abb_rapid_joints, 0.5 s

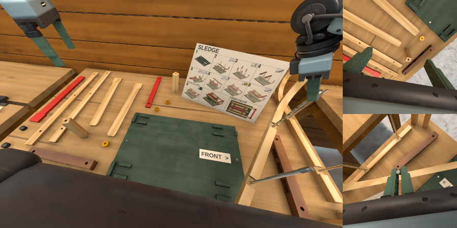R joints 151 34 -121 84 -75 115 -19, 513 -343 285, -29 -49 -82, -85 52 -1, 7. L joints 156 58 -106 88 -71 107 -35, 499 399 351, -1 0 -100, -91 -42 1, 110. Torso joints 379. Base. Head 10 52. Camera 198 13 513, 60 11 -79, 18 -98 0
T_ROB_R: MoveAbsJ [150.5,34.5,-121.3,84.2,-74.8,114.7,-19.4], vmax, fine, tool0;
T_ROB_R: g_MoveTo 7.5;
T_ROB_L: MoveAbsJ [156.2,58.1,-106.2,88.0,-71.0,107.0,-35.1], vmax, fine, tool0;
T_ROB_L: g_MoveTo 110.0;
Set_torso [378.6];
Set_base [0.0,0.0,0.0];
Set_head [10.2,52.2];

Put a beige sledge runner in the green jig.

T_ROB_R: MoveAbsJ [154.0,33.5,-119.6,98.4,-51.6,111.7,18.8], vmax, fine, tool0;
T_ROB_R: g_MoveTo 0.2;
T_ROB_L: MoveAbsJ [156.4,58.1,-106.2,88.0,-71.0,107.1,-35.1], vmax, fine, tool0;
Set_base [-0.3,-0.1,0.0];
